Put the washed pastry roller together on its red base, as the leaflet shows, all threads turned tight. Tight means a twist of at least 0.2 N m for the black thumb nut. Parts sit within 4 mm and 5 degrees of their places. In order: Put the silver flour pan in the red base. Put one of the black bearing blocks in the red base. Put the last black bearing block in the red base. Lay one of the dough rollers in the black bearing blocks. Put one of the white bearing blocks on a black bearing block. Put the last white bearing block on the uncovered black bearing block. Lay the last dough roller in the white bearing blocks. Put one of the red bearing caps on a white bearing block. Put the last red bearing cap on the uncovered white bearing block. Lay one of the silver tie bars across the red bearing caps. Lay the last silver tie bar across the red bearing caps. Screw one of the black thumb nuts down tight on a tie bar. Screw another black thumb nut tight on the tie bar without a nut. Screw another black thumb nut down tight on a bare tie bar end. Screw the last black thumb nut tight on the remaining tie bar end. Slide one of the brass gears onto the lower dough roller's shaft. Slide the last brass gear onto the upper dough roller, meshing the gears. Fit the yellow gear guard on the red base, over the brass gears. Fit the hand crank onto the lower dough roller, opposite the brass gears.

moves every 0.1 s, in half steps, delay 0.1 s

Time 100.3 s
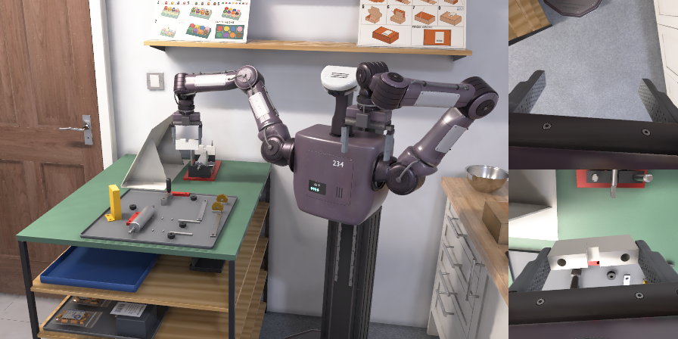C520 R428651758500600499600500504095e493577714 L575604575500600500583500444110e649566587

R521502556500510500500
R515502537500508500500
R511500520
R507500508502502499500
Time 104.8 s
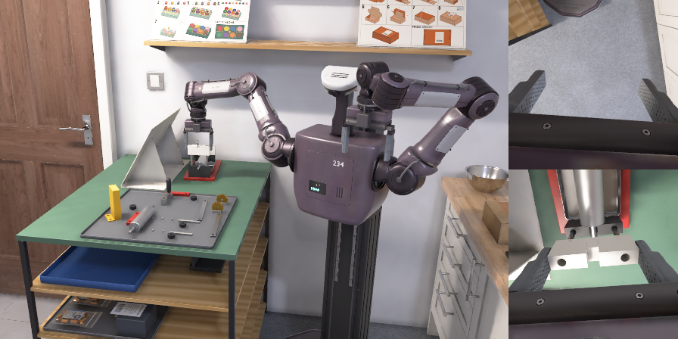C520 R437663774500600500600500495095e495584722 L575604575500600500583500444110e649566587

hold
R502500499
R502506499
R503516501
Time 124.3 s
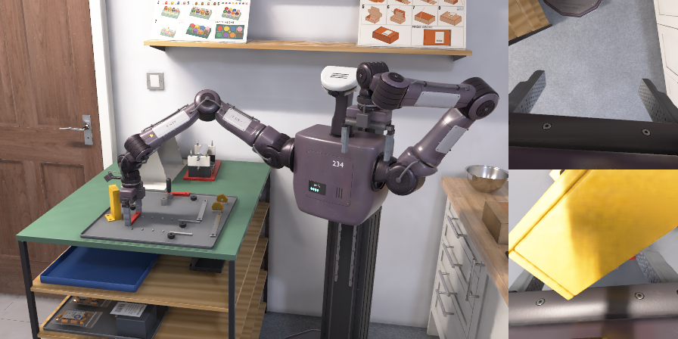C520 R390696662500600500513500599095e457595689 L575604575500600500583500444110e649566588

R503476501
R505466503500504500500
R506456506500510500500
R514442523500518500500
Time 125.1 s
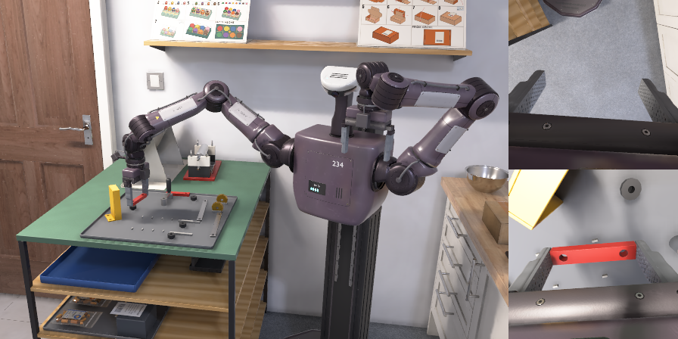C520 R395678671500600500533500594095e465587696 L575604575500600500583500444110e649566588

R544450586502536499500
R543458591501536497500
R542462593499536498500
R542466593500536500500
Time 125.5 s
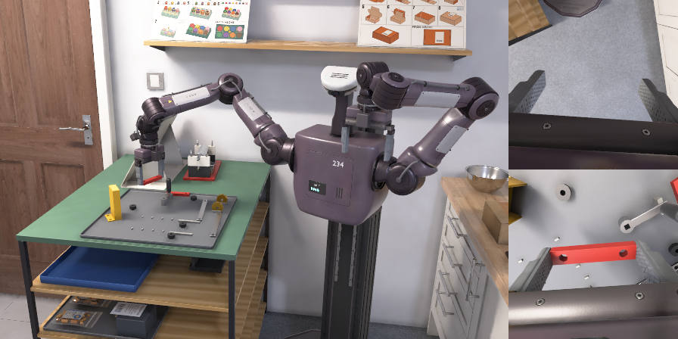C520 R403667690500600500558501581095e477583707 L575604575500600500583500444110e649566588

R541472596502534499500
R540476599502534499500
R540478599500534500500
R537482597500534500500
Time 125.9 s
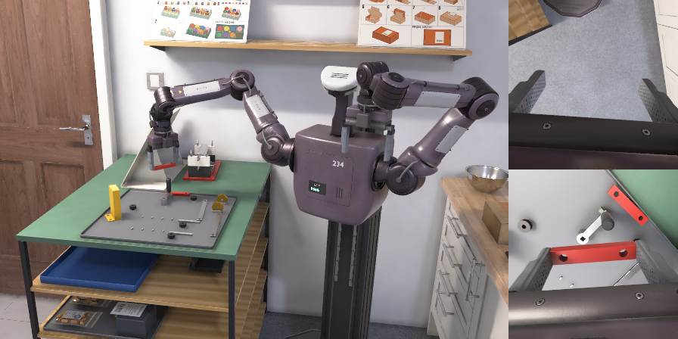C520 R412661711500600500578500563095e487581715 L575604575500600500583500444110e649566587

R536484600502534499500
R536488600502534499500
R536490600500534500500e512492498
R535492602500534500500e504490492
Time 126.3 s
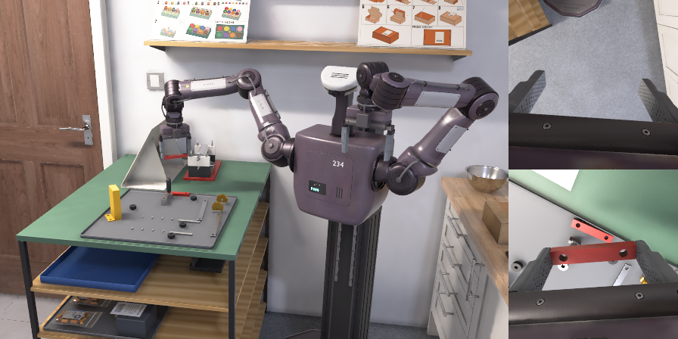C520 R419658734500600500592500540095e494580718 L575604575500600500583500444110e649566587

R534494600502534499500
R532496595502534499500
R530500589500532500500
R525500574501526502500
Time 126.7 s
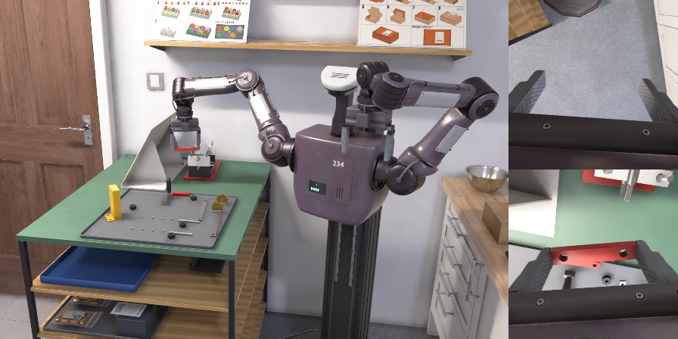C520 R426657756500600499599500514095e493581718 L575604575500600500583500444110e649566587

R520500554503522501500
R515500533502514499500
R510498518500508500500
R505498509500504500500
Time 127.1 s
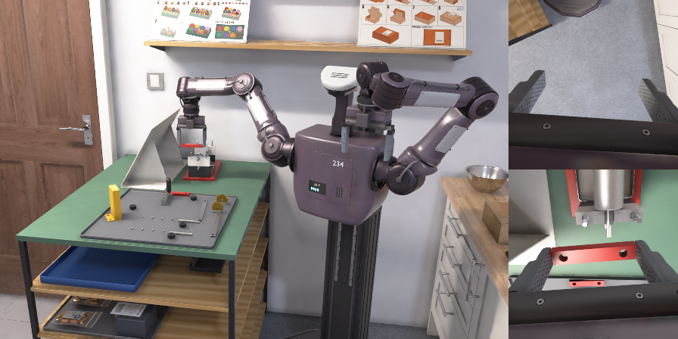C520 R430657769500600500600500497095e491584720 L575604575500600500583500444110e649566587

hold
hold
hold
R504498499
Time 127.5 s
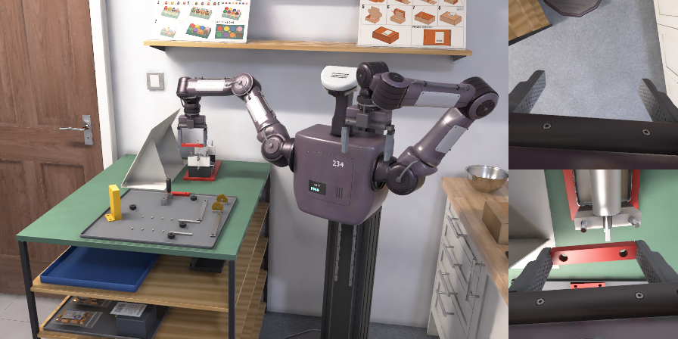C520 R431657770500600500600500496095e490584720 L575604575500600500583500444110e649566587

R504500501
R513502506
R521506512
R527512518
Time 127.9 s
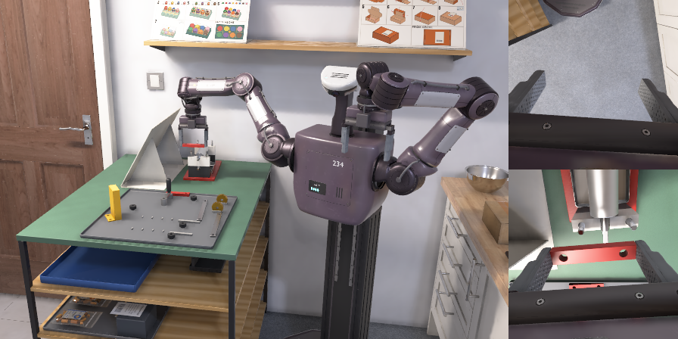C520 R432658771500600500600500496095e491584720 L575604575500600500583500444110e649566587

R530520521
R522522514
R508520506
R502516499
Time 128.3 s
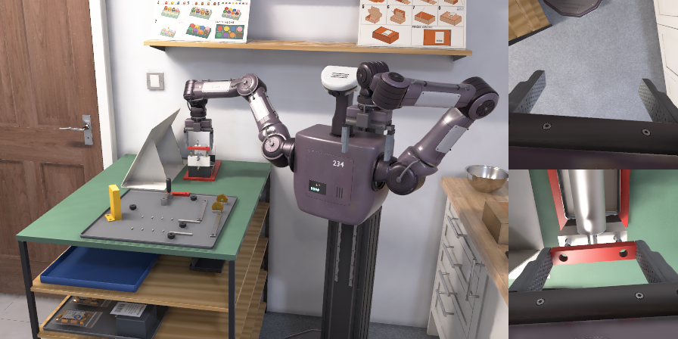C520 R437662774500600500600500496095e495585724 L575604575500600500583500444110e649566587

R501514497
hold
hold
hold
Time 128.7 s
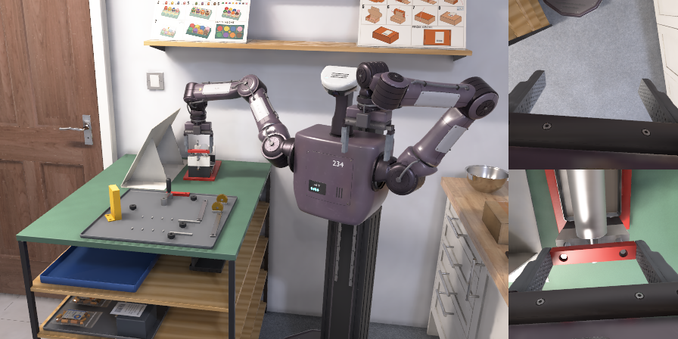C520 R437665774500600500600500496095e496587725 L575604575500600500583500444110e649566587

R503504501
R503512501
R502512499
R502508499
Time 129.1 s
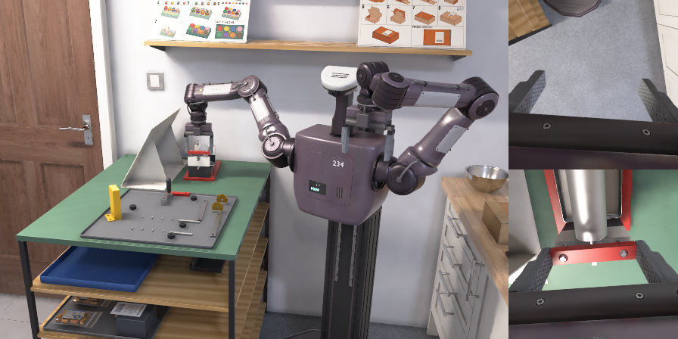C520 R437667774500600500600500496095e496587725 L575604575500600500583500444110e649566587

R502504499
hold
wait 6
R503502497
R503506497
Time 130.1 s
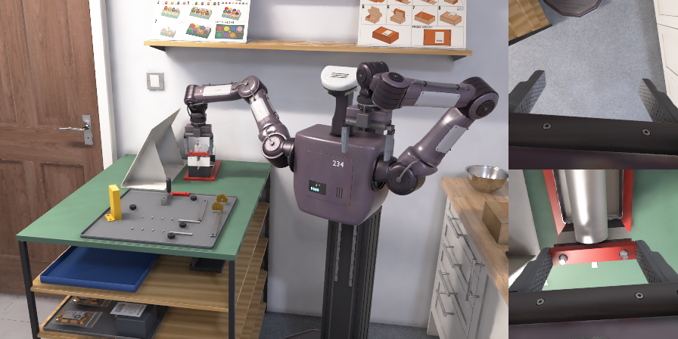C520 R437668774500600500600500496095e496588726 L575604575500600500583500444110e649566587

R502508499
R502508499500500500512
hold
R502500499
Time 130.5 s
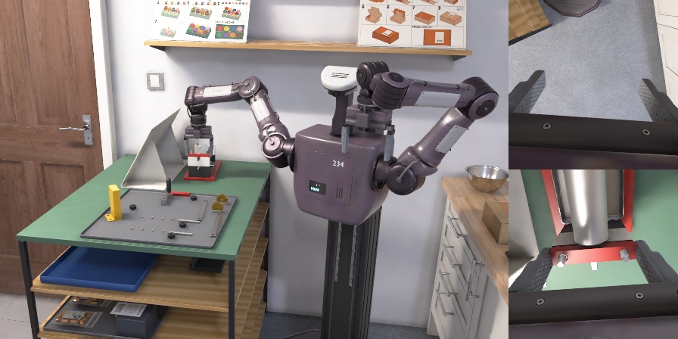C520 R437670774500600500600500496095e497589727 L575604575500600500583500444110e649566587

hold
hold
R503500501
hold
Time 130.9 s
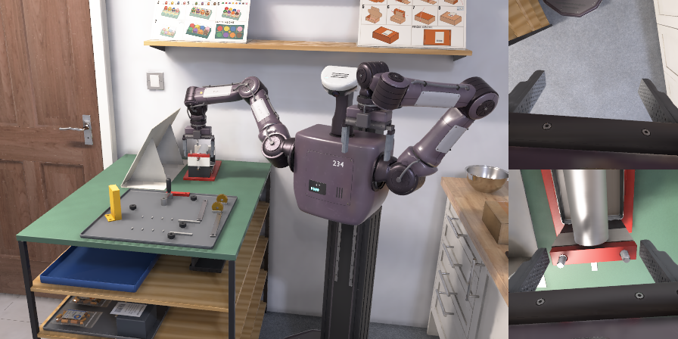C520 R437670774500600500600500496107e497589727 L575604575500600500583500444110e649566587

hold
hold
R502486499
R501472497
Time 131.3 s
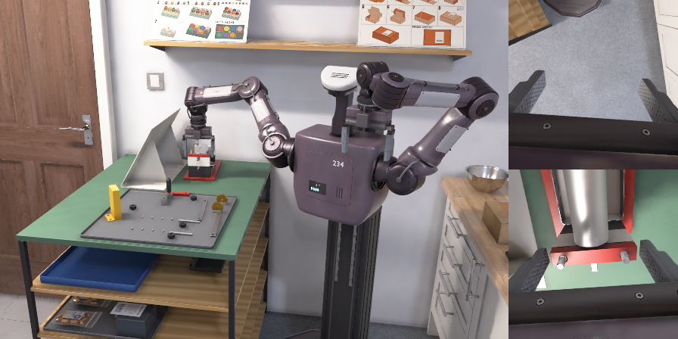C520 R437670774500600500600500496107e497589727 L575604575500600500583500444110e649566587

R499462492
R494458483500498500500
R483460461
R470468436500496500503
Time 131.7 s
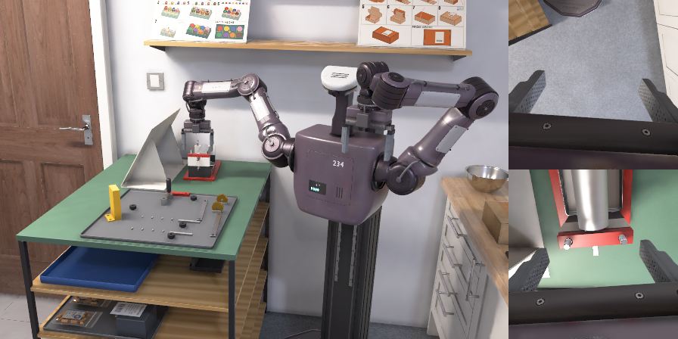C520 R435662771500600500600500497107e496585724 L575604575500600500583500444110e649566587

R462480418500496500500e499476477
R458492407500496500500e497480478
R458502400500496500500e494490487
R460508400500496500500
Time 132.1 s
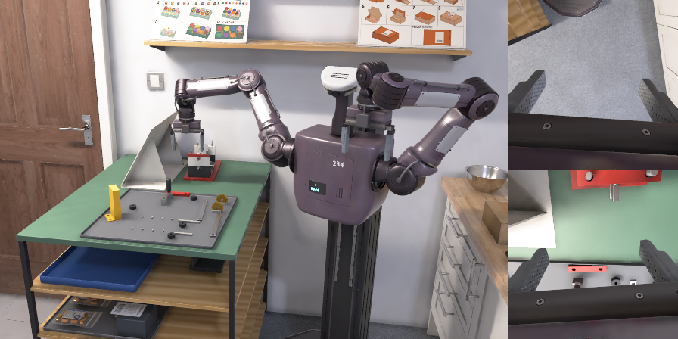C520 R426659752500600501600500500107e495580719 L575604575500600500583500444110e649566587

R462514401498496501500
R466516400498496501500
R470518398498496501500
R474520399498496501500
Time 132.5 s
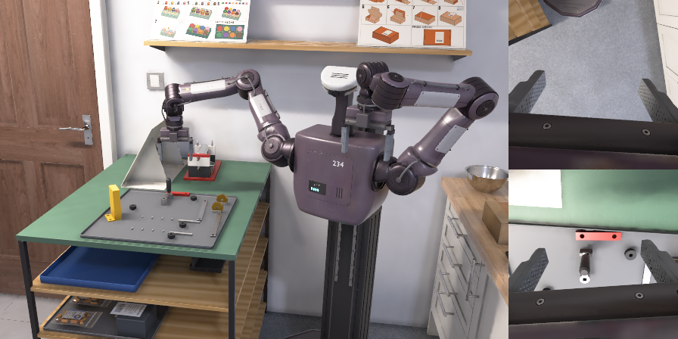C520 R418662729500600500600500503110e493581718 L575604575500600500583500444110e649566587

R478520398500494500500
R480520397
R484522396498496501500
R488520396e470500479
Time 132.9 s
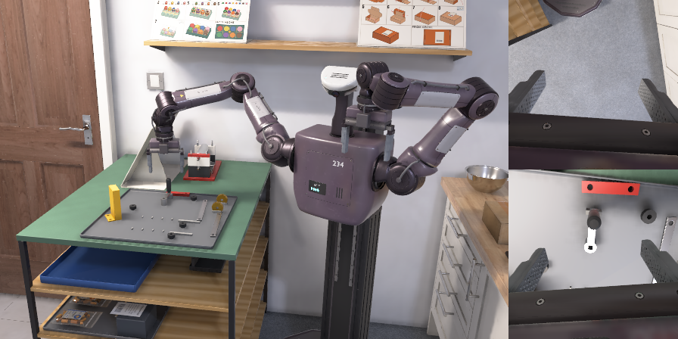C520 R412667706501600501600499506110e487583717 L575604575500600500583500444110e649566587

R491518399e469496470
R495516405500498500500
R498510418
R500506437499498503500
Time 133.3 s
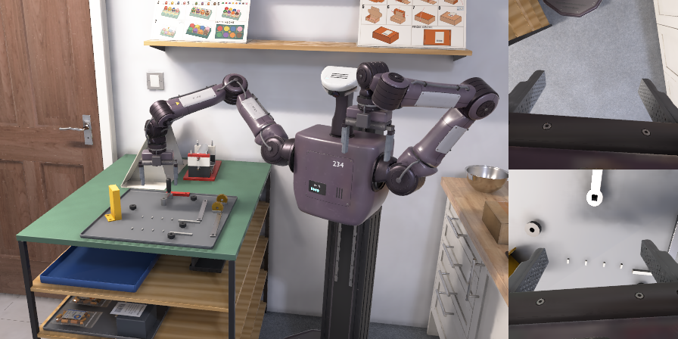C520 R410671684501600500600499508110e479584712 L575604575500600500583500444110e649566587

R501502460
R502500476
R502498489
R503498497
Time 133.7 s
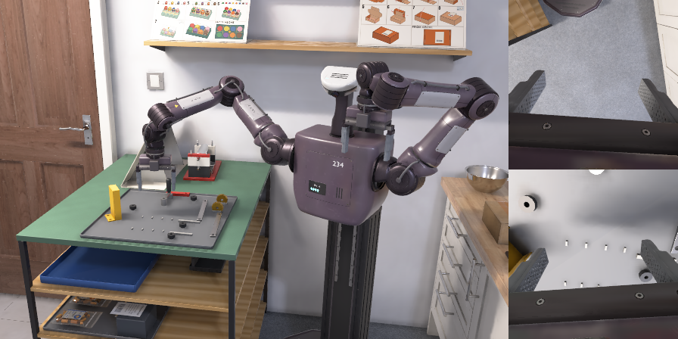C520 R410672676500600500600500508110e476586710 L575604575500600500583500444110e649566588

hold
hold
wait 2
B496498495
B485493481
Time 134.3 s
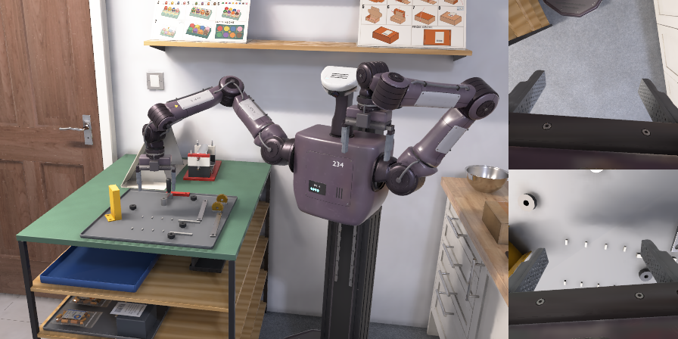C520 R410672675500600500600500508110e476586710 L575604575500600500583500444110e649566588

B471487464
B463483453
B462482452
B470486463
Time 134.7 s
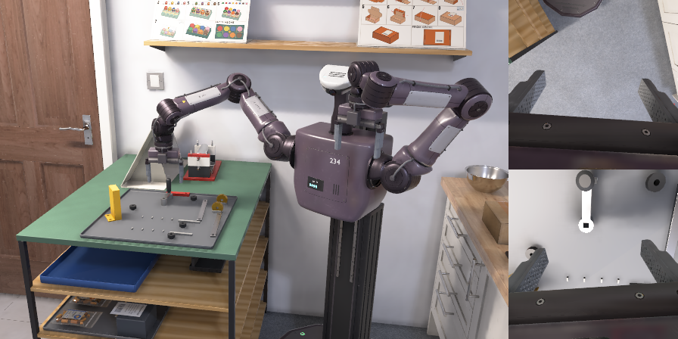C520 R415672703500600500600500498110e484586731 L570605587500600500577500436110e646566593

B484492481
hold
hold
hold
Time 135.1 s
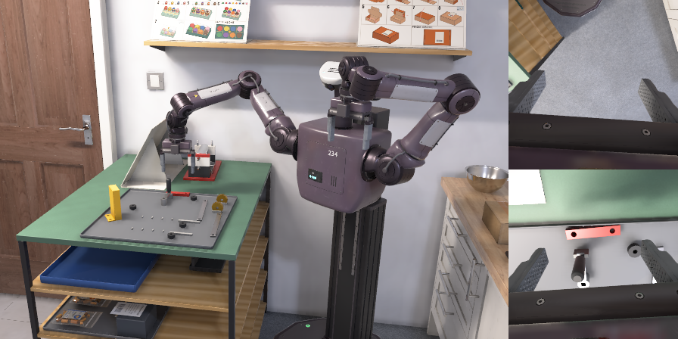C520 R421672725499600499600501491110e491586747 L567604599500600499572500430110e642566597

hold
hold
hold
hold
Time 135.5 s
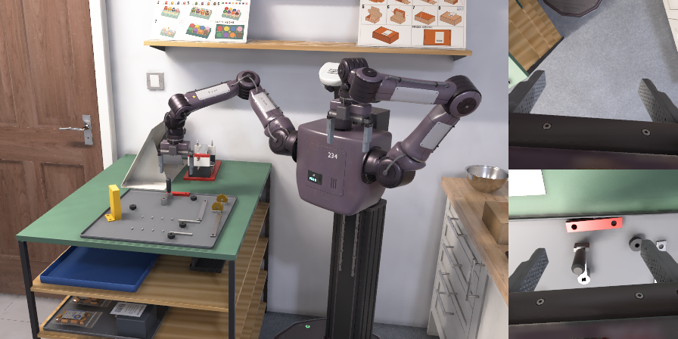C520 R420672723500600500600500491110e491586746 L566604597500600500572500431110e642566597

hold
hold
hold
hold
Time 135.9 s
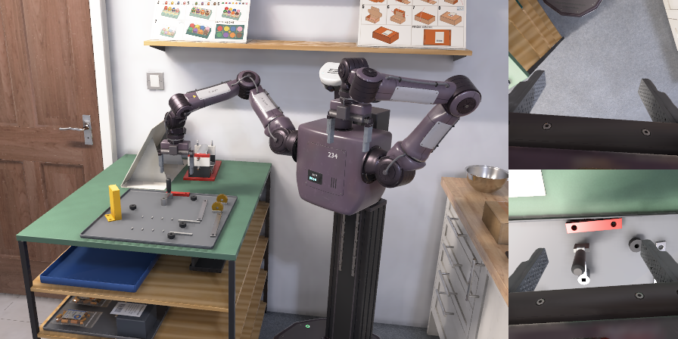C520 R420672723500600500600500492110e491586746 L567605596500600500572500431110e642566597

hold
R504506499
R503518497
R504538499
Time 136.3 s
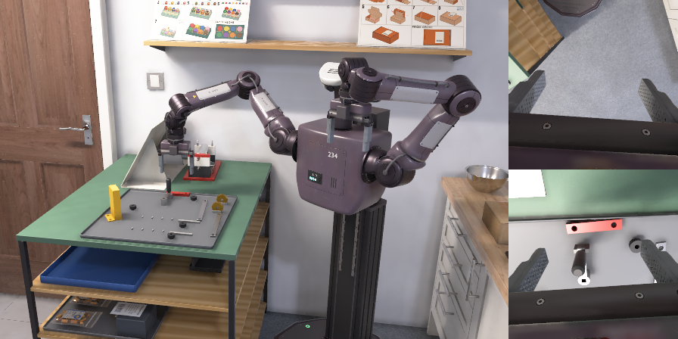C520 R420673723500600500600500492110e491586746 L567604597500600500572500431110e642566597

R504554499
R504562499
R504564499
R504554501500500500500
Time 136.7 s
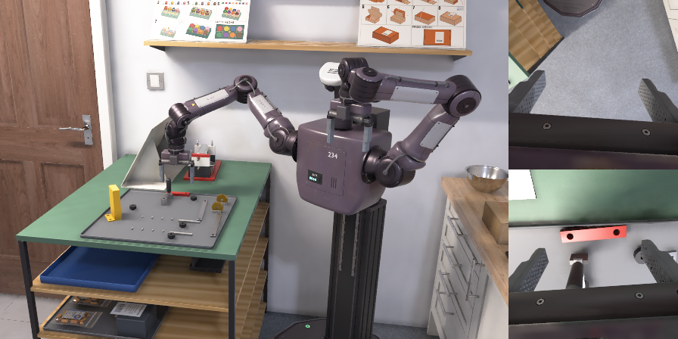C520 R421684723500600500600500492110e488591748 L566604597500600500572500431110e642566597

R503540501
R502526499
R502516499500500500460
R504508501500500500460
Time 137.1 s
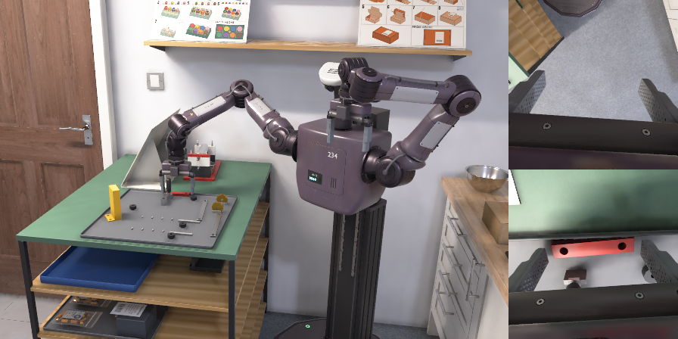C520 R421694723500600500600500492110e485596749 L567604597500600500572500431110e642566597

R503504501500500500460
R502500499501500502460
R502498499500500500460
R502500499500500500490
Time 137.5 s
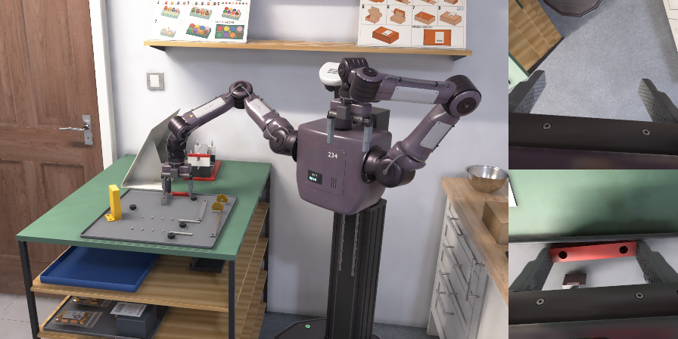C520 R421696723500600500600500492095e485596749 L567604597500600500572500431110e642566597

R502498499500500500490
R504498501500500500490
hold
hold
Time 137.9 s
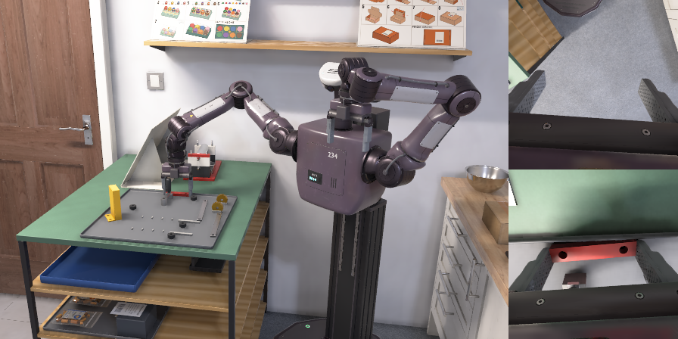C520 R421696723500600500600500492095e485596749 L566604597500600500572500431110e642566597

hold
R502498499
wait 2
R503488501
R503472501
R504450507
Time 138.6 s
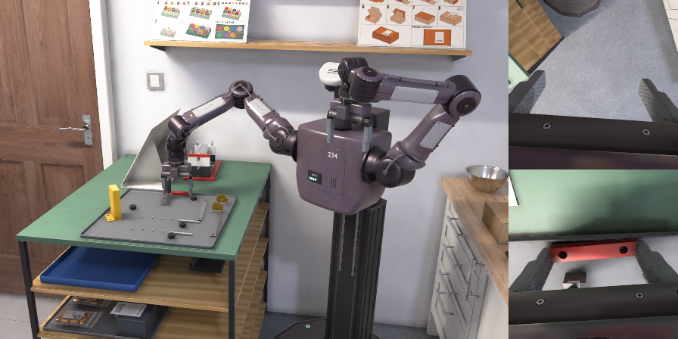C520 R421694723500600500600500491095e485596749 L566604597500600500572500431110e642566597

R505434515
R505422534
R506420555
R507428571
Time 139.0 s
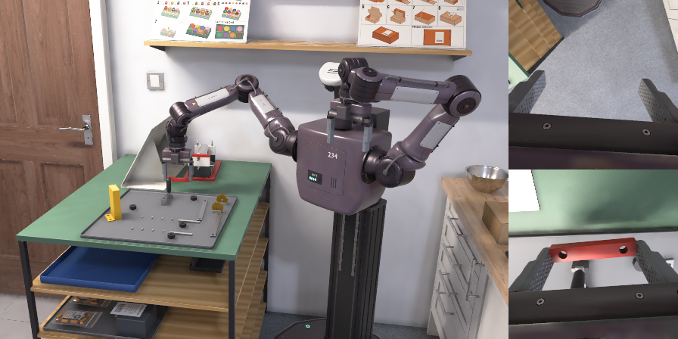C520 R421677731500600500600500492095e492588749 L567604597500600500572500431110e642566597

R509438582
R510446587
R512452591500498500500
R515460594
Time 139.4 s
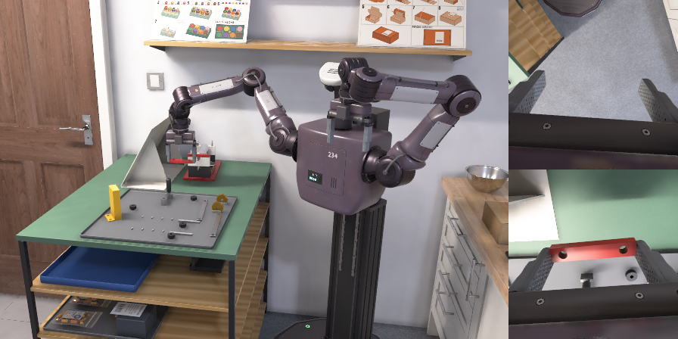C520 R422666747500600500600500492095e497583748 L567604597500600500572500431110e642566597

R515466594e506482485
R516470596
R518472597
R522478598503498501500
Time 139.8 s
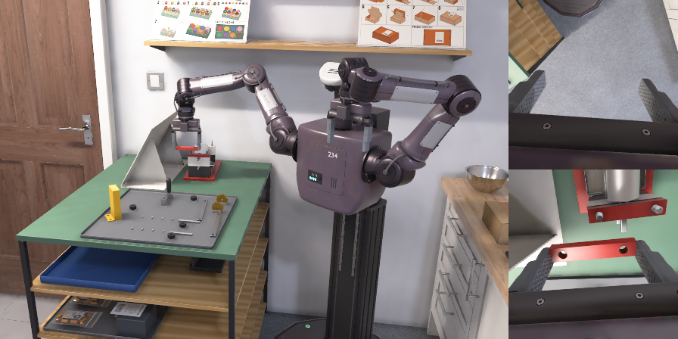C520 R425659769500600499600500493095e498579745 L567604597500600500572500431110e642566597

R525484599
R529490598500498500500
R531494597
R533496592
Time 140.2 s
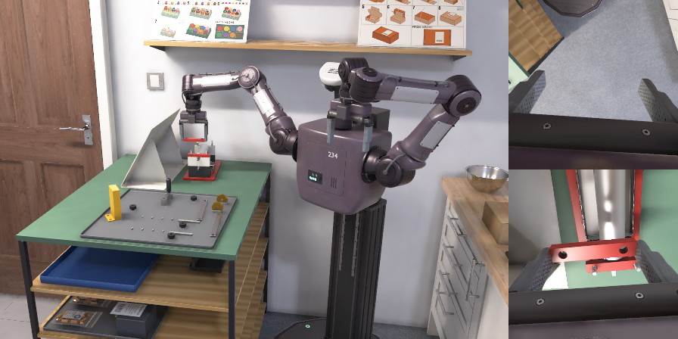C520 R431656791500600499600500494095e495581745 L567604597500600500572500431110e642566597

R532500582
R529502566503498501500
R526502552
R518500536
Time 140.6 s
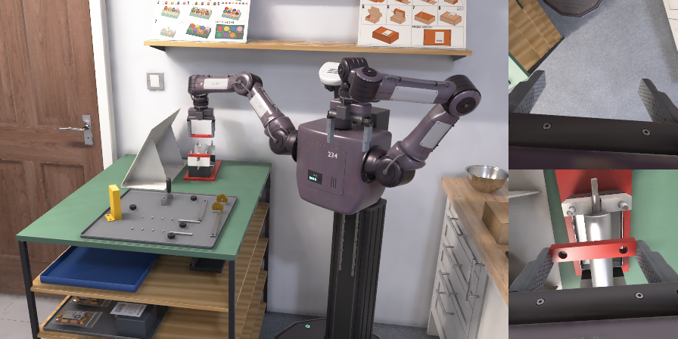C520 R437657808500600500600500495095e491586747 L567604597500600500572500431110e642566597

R511500521
R507500508
hold
hold
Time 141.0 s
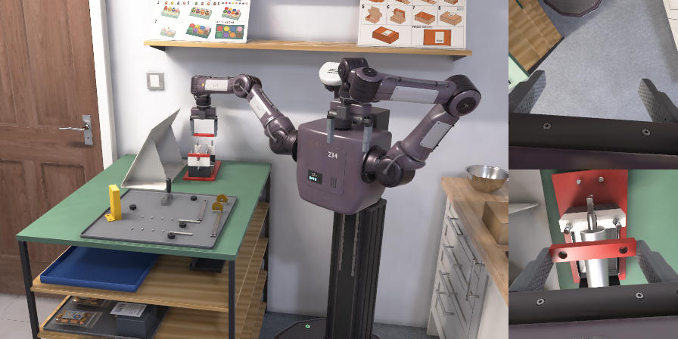C520 R438657812500600500600500495095e491588748 L567604597500600500572500431110e642566597

R504502507
R505510515
R504518518
R503524514499500498500
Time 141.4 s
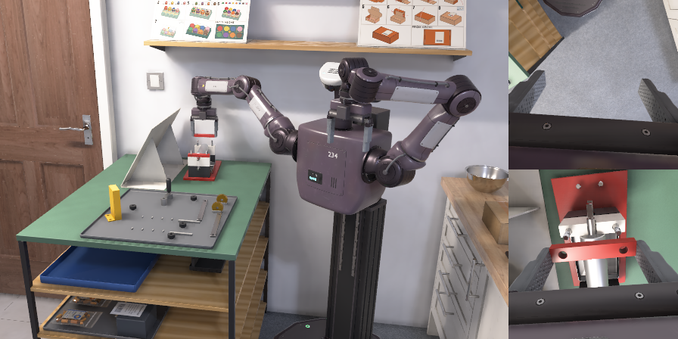C520 R439659814500600500600500495095e490590749 L567604597500600500572500431110e642566597

R504522507
R504518501
R504512499
R504510499
